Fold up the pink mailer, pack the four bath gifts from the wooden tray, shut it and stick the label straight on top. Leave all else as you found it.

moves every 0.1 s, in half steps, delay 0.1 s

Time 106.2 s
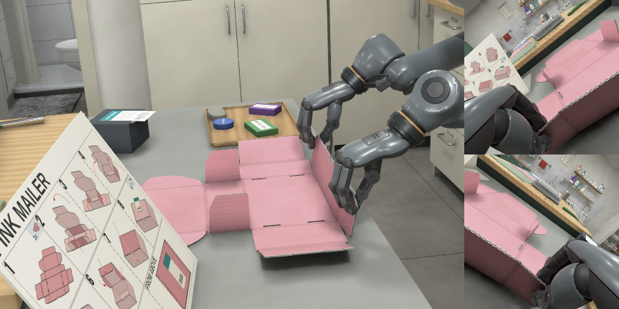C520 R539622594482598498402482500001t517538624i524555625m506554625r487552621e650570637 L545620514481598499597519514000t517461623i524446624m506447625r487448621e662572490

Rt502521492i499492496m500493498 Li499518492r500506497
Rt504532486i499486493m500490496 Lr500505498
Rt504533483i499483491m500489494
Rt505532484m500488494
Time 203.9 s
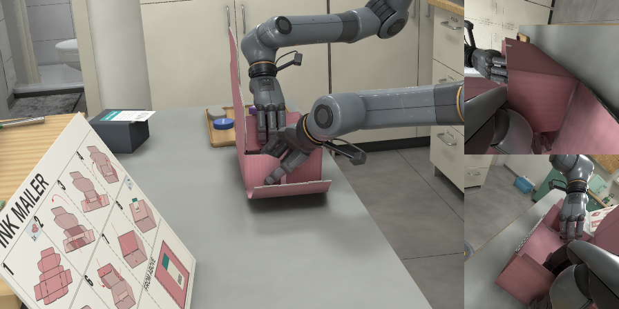C520 R519628621499600500507500400022t517527623i525565624m506566624r486565621e592574684 L513629566433574498505502400000t515462623i524449625m506449623r487450621e610567491

R496510501496500498500t502515496i500493498m500497500r500498499
R497510503494500497500t502518495i499492498m500496499r500497499
R497510506494500497500t502519495i499490498m500495499
R497510506493500498500t502519495i499490498m500495499
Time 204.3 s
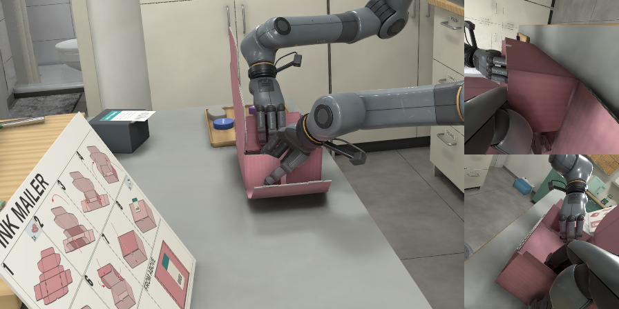C520 R519628621500600499507499400020t517528623i525564624m506566624r486564620e592574684 L513629566433574498505502400000t515462623i524449625m506449623r487450621e610567491

R498508504490500498500t502518495i499489497m500495499r500497499
R497506503487500498500t503518494i499488496m500494498r500496499
R496504504482500498500t503518494i499487495
R496502504480500499500t503518494i499486495m500493497
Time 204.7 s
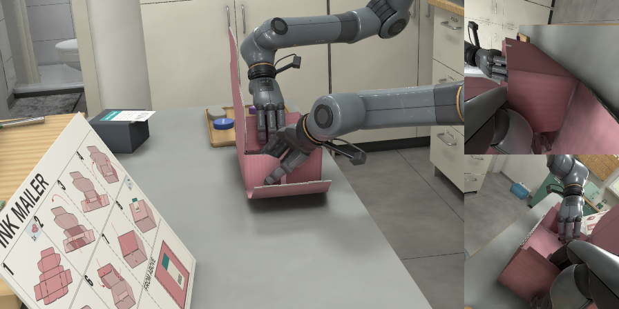C520 R519628622500600492507492401015t516532622i525564624m506565624r486564620e593574685 L513629566433574498505502400000t515462623i524449625m506449623r487450621e610567491

R497504500500500500500t503518494r500495499
R497504497523500501500
R499506496537500501500t503519493i499485494m500493497r500495498e483498494
R499506496541500503500t503520493i499484494m500492497r500495498
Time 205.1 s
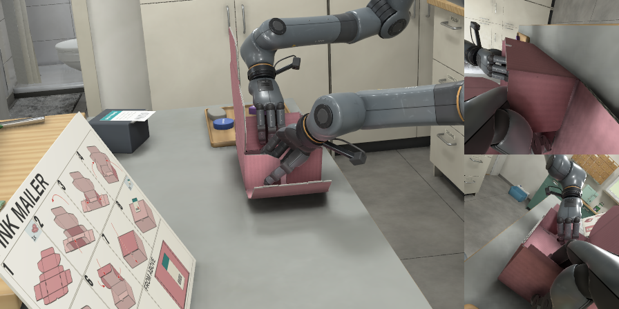C520 R519629623500600494508494400012t517534621i525563624m506563624r486563621e593574685 L513629566433574498505501400000t515462623i524449625m506449623r487450621e610567491

R497506497525500501500t503521492
R497504500508500500500t504522492i499485495m500493498
R497504500t504523491i499485495m500493498
Rt504524490i499483494m500492497
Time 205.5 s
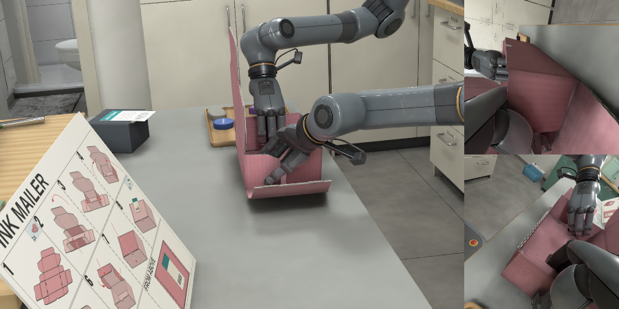C520 R519629623499599513508514401008t517536621i525560623m506561623r486560619e590573684 L513629566433574498505502400000t515462623i524449625m506449623r487450621e610567491

Rt504524490m500492497
hold
R497504500497500500500
R497504500485500498500
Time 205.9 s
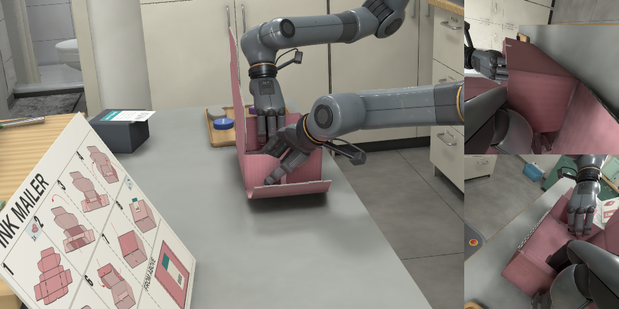C520 R519629623498599513508514401006t517536622i525559624m506560623r486560619e590573684 L513629566433574498505502400000t515462623i524449625m506449623r487450621e610567491

R497502503470500495500
R497502503463500496500
R496500501462500497500
R497500500462500497500i499483492m500491496r500497500
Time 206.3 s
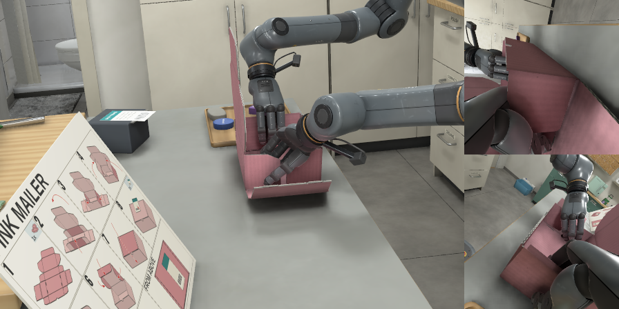C520 R519629623500600495508495400005t516537621i525559624m506560624r486560619e593574685 L513629566433574498505502400000t515462623i524449625m506449623r487450621e610567491

R496498498465500497500
R496496496477500499500
Rr500494498
R496498493
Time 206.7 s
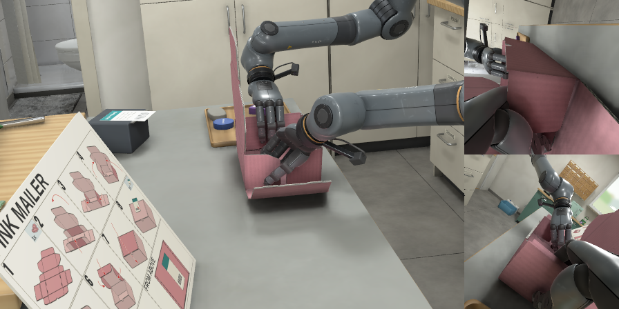C520 R519629624502596474507474404004t517538621i525559624m506559624r486561621e595575684 L513629566433574498505501400000t515462623i524449625m506449623r487450621e610567491

hold
hold
R496500490511500500500
R496500490528500501500
R498500489534500501500
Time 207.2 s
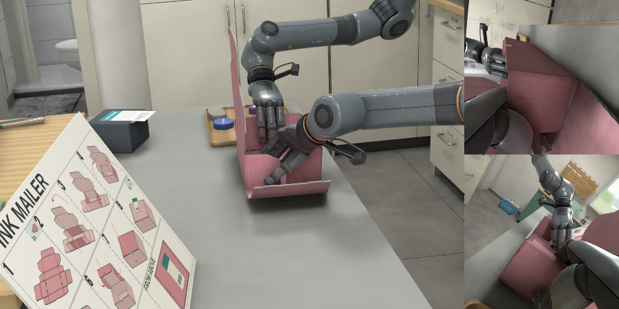C520 R519629624502597478508478403004t517538621i525558624m506559624r486560620e595575685 L513629566433574498505501400000t515462623i524449625m506449623r487450621e610567491

R498502489535500503500
R496504490535500503500
R497506491532500503500
R497506494520502501500
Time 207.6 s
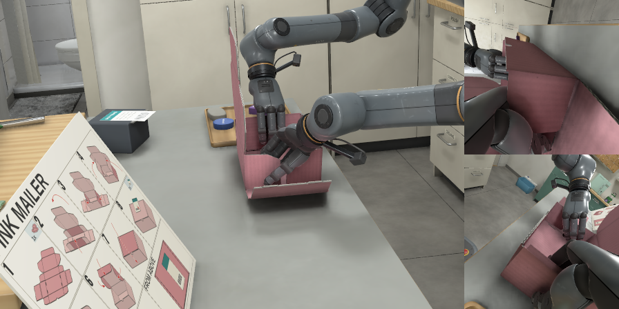C520 R519629623500600505508505400003t517538621i524557623m506558623r486558619e591573685 L513629566433574498505501400000t515462623i524449625m506449623r487450621e610567492

hold
R496504498500500500500i499486494r500498500
hold
Rt503518493i499489496m500495497r500499500
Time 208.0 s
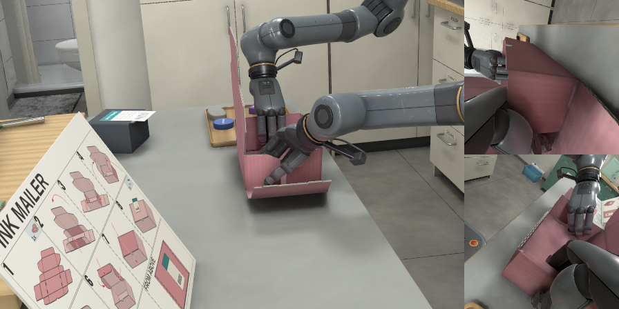C520 R519629623499599513508513401004t517537622i524557623m506557623r486557619e589573685 L513629566433574498505502400000t515462623i524449625m506449623r487450621e610567492

Rt501506498i500496499m500498499
R496502498497500500500t500499500i500501500m500501500r500501500
R496500498496500498500t500499500i500501500m500501500
R497496500496500498500t500499500i500502500m500502500r500502500
R496482501t500499500i500502500m500502500r500503500
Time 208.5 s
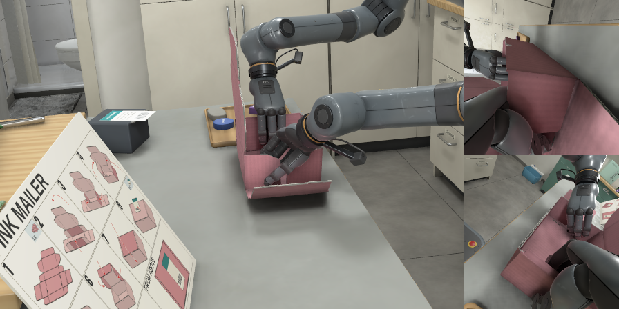C520 R519629623499599511508511401008t517534622i525559623m506559623r486558620e590573685 L513629566433574498505502400000t515462623i524449625m506449623r487450621e610567491

R496468501t500495500i501506500m500506500r500505500
R497456500503500500500t500490501i501510501m500510501r499507500
R499452501t500490501i501511500m500511501r499507500
R497452503503500500500t500494501i501510500m500509501r499509501
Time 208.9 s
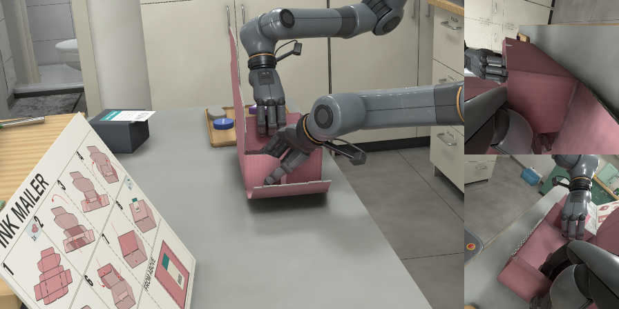C520 R519622623499599511508511401020t517529622i525566624m506566624r486564620e589572686 L513629566433574498505502400000t515462623i524449625m506449623r487450621e610567491

R497454503504500499500e493496504
R497462508i500500501r500503501
R495472515i500496500m500499500r500499500
R494484520i500495500m500497500
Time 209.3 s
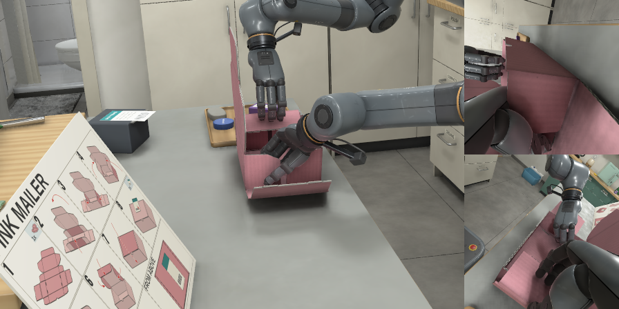C520 R519612624499599513508513401035t516523623i526575624m506575624r485572621e588570688 L513629566433574498505502400000t515462623i524449625m506449623r487450621e610567491

R494496520m500496500
R495508513
R497514506
R497514503
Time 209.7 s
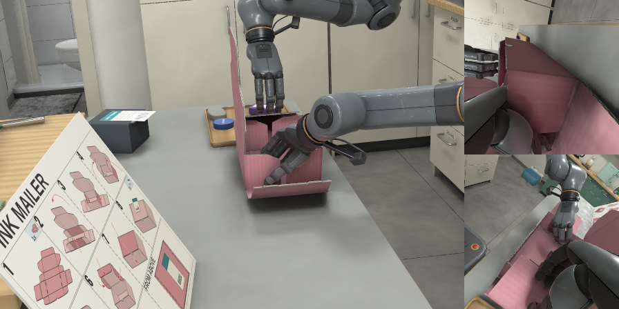C520 R518610628499599513508513401031t516523623i526571624m506571624r485571621e588569690 L513629566433574498505502400000t515462623i524449625m506449623r487450621e610567491

R496512501i500500501
R496510498
R496512498
hold
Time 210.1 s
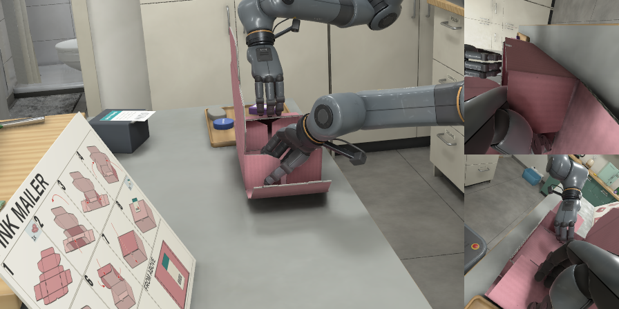C520 R518611628499599513508513401030t516523623i526569624m506571624r485571621e589569690 L513629566433574498505502400000t515462623i524449625m506449623r487450621e610567491

Ri500503501
Ri500504501
Ri500505501
hold
R496514501i501506501
R496516501
Ri501507501 L503526494496500501500
L506526495496500507500
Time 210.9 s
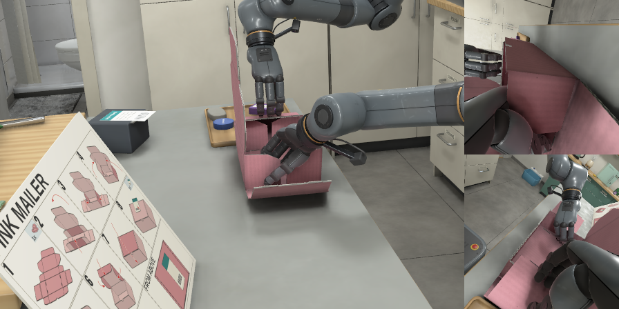C520 R518611628499599512508512401029t516523623i525568624m506570624r485571621e589570689 L513629566433574498505501400000t515462623i524449625m506449623r487450621e610567492

Ri501508501
hold
R496516501i501509502
hold
R496514504t500497500i501513502m500504501r500503500
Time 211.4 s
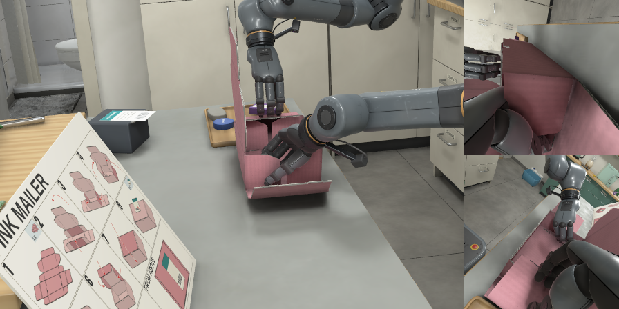C520 R518612628499599512508512401029t516523623i525568624m506570624r485571621e589570690 L513629566431572497505501400000t515462623i524449625m506449623r487450621e612568492

R494504508492502500500t500493500i502518501m500509501r499507500
R495494515477502499500i502519501
R493492525463500496500i502516500m500504500
R493496534453500497500i500501500
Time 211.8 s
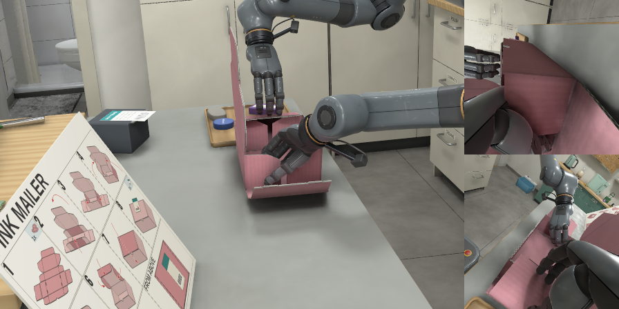C520 R518610630500600500508500400048t516518623i527585625m506578625r485577621e591570691 L513629566431572497505501400000t515462623i524449625m506449623r487450621e612568492

R493506534451500497500i499492499
R495516527449500495500i499490500
R495526518449500495500
R495532510449500495500
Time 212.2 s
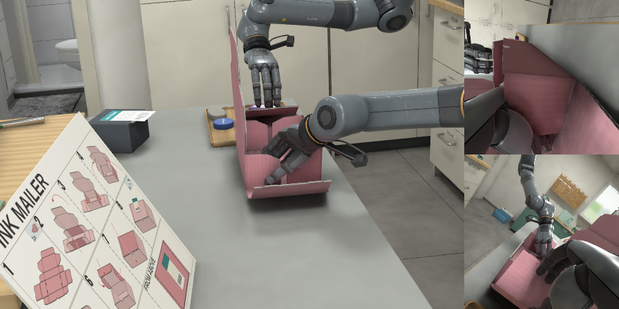C520 R518612635503593462507462408046t516516623i526579625m506578625r485578621e597572691 L513629566431572497505501400000t515462623i524449625m506449623r487450621e612568492

R496532496452500495500
R498526483459500497500
R498514472473500498500
R500502465486500497500
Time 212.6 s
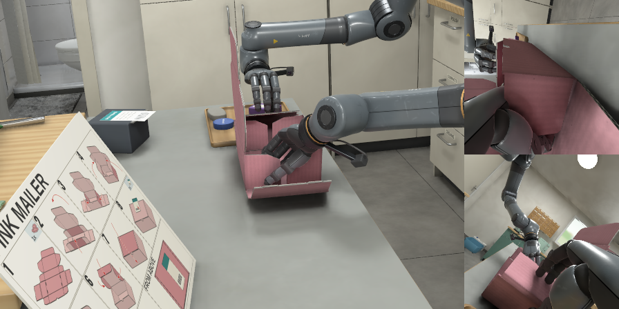C520 R518617633505574433506433426045t516516623i526578625m506578625r485578621e595575684 L513629566431572497505501400000t515462623i524449625m506449623r487450621e612568492

R500494465m500499499
R501490463503500500500
R501490463t501500500
R501494466506500500500
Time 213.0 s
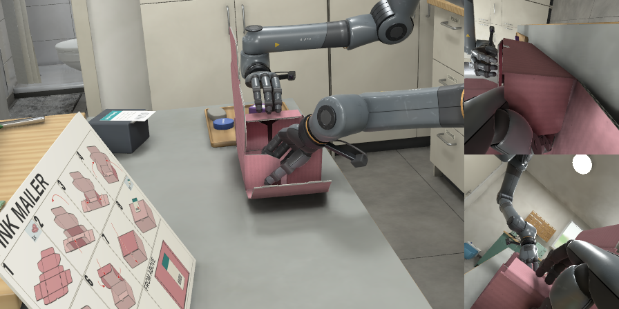C520 R518615625505573432506431428045t516516623i526578625m506577624r485578621e595577680 L513629566431572497505501400000t515462623i524449625m506449623r487450621e612568492

R499498479
Rm500501501
hold
hold
R502504493520500501500t500501500i499495500m500495500r500495500
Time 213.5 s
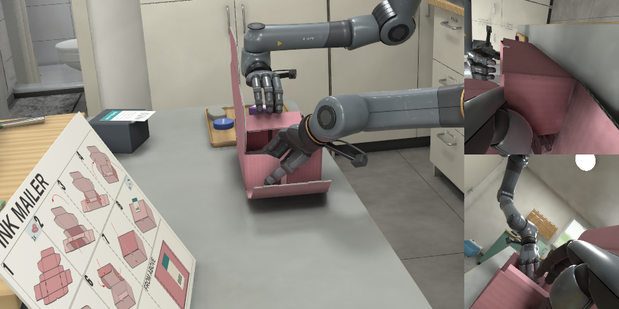C520 R519615621505574433506433426046t517515623i526578625m506578625r485578621e596577680 L513629566431572497505501400000t515462623i524449625m506449623r487450621e612568492

R502508487541500503500t500501500
R500508489548502505500t501500500i499494500m500494500r500495500
R500508492549502503500t500501500i500498500m500498500r500495500
R499510493548500502500t501507499i500497499m500499499
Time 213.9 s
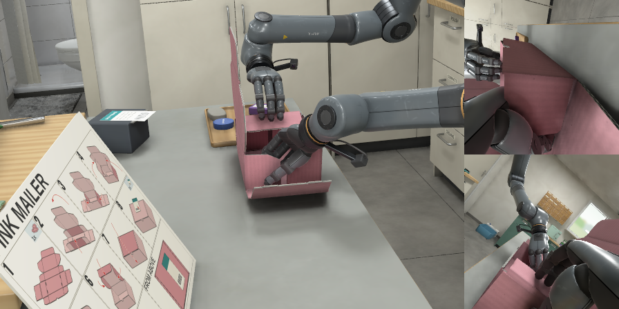C520 R519616621503588453507453412041t517515623i526573625m506573625r485573621e597576683 L513629566431572497505501400000t515462623i524449625m506449623r487450621e612568492

R497512491547500503500r500496500
R499514490548500505500t500508499i500496499m500498499r500496500
R499514490549500503500m500498500e473494495
R499518490547500503500t500505500i500496500m500498500r500497500
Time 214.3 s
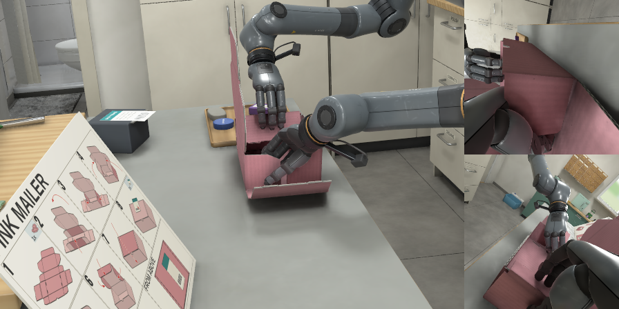C520 R519619620501599489507489401034t517520623i526570624m506572624r486568621e593573686 L513629566431572497505501400000t515462623i524449625m506449623r487450621e612568492

R499522490542500504500t500505500i500496500m500498500
R497528494521500502500t501507500i500496500m500497500r500498500
R497530500496500498500t501508499i500495499m500496500r500498500
R497532506477500496500t501510498i500495499m500496500r500497500
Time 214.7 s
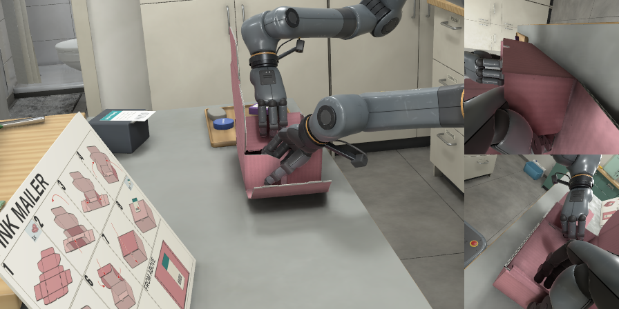C520 R519623620498599517507517402027t517524623i525565624m506569624r486565621e588573684 L513629566431572497505501400000t515462623i524449625m506449623r487450621e612568492

R497528506470500498500t501511498i500495499m500496500r500497500
R498518504477500499500t500511497i500496499m500496499r500497500
Rt500508499i500498500r500497500
Rt500504500i500500501m500499500
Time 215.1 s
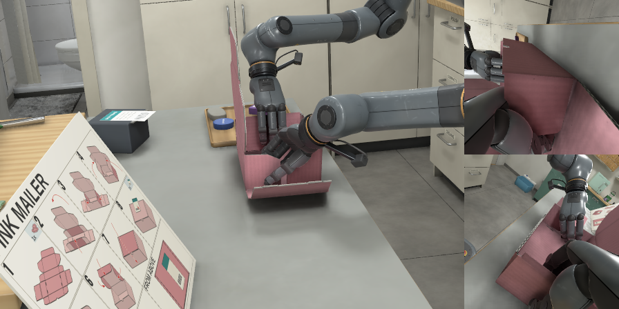C520 R519628621500600501507501400017t517528622i525561623m506564624r486562621e592574685 L513629566431572497505501400000t515462623i524449625m506449623r487450621e612568492

R497506494t500501501i500502501m500501501
Rt500503500i500500501
R497504500496500498500t502514496i500494498m500498499r500498499
R497506503t502518494i499492497m500496498r500497499
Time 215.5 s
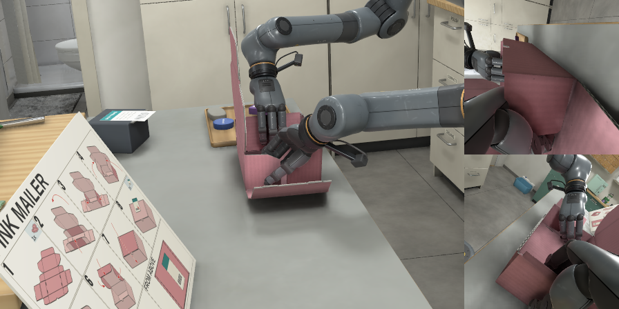C520 R519628621500600500507500400019t517527623i525562624m506563624r486560621e592574684 L513629566431572497505501400000t515462623i524449625m506449623r487450621e612568492

R497506503494500500500t502520494i499490497m500494499
R499504501492500500500m500495499
R499502501487500498500t502517495i499491497r500497499
R497502503482498498500t502518494i499490496m500496498
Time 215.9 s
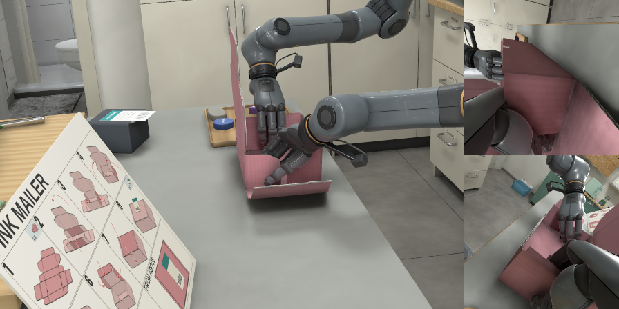C520 R519629622500600496507496400008t517533622i524558623m506559623r486559620e593574685 L513629566431572497505501400000t515462623i524449625m506449623r487450621e612568492

R497502506473498498500t503518494i499489496m500495499r500496499
R497500506470500498500t503519493i499488495m500494498
R497500503479500498500i499486495m500493498r500495498
Rt503519493i499485494m500492497
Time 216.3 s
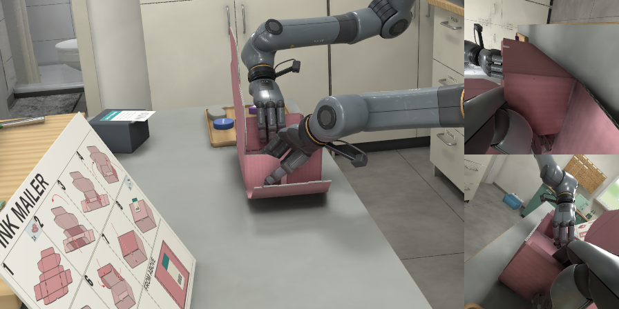C520 R519629623501598479507479402005t517536621i524558624m506558623r486559621e595574685 L513629566431572497505501400000t515462623i524449625m506449623r487450621e612568492

Rt503520493r500494498
Rt503521492i499485493m500492496
hold
Rt503523491i499484493m500492496r500494498
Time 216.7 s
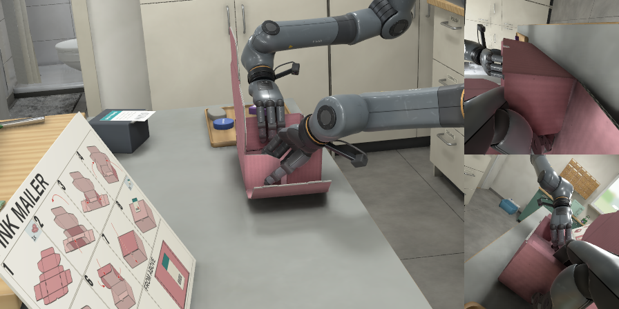C520 R519629623502597476508476403004t517536621i524557624m506557624r486558621e595574685 L513629566431572497505501400000t515462623i524449625m506449623r487450621e612568492

hold
hold
R497502494515502502500
R496504493530502502500
R497506494531500501500m500491495r500493497
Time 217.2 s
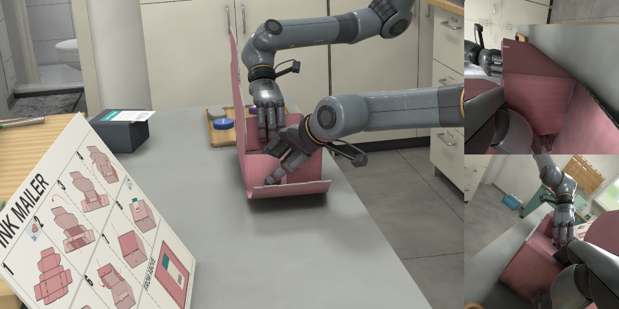C520 R519629623501599484507484402003t516537621i524556624m506557623r486557621e595574685 L513629566431572497505501400000t515462623i524449625m506449623r487450621e612568492

R497510494528500501500
R499512496525502501500
R499514499523502501500t504524490r500496498
R499516499521500499500
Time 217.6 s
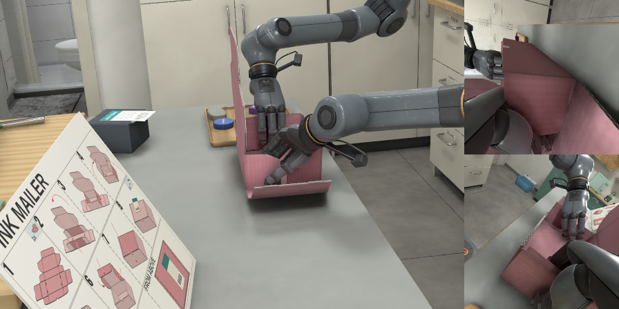C520 R519629623499600504507504400003t516536622i524555623m506556622r487556620e592573686 L513629566431572497505501400000t515462623i524449625m506449623r487450621e612568492

R499518499520500501500
hold
R497518503504502499500m500494497r500498500
hold
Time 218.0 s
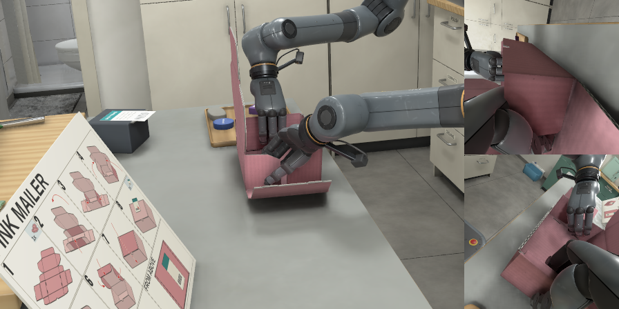C520 R519629622498599514507514401003t517535622i524555623m506555622r487555619e589573685 L513629566431572497505501400000t515462623i524449625m506449623r487450621e612568492

hold
R498516504501500499500
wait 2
Rt502514496i499493498m500497499r500499500
Rt500501500i500499500m500499500r500500501
Rt500499500i500501500m500501500r500501500
Rt500499500i500502500m500502500r500502500
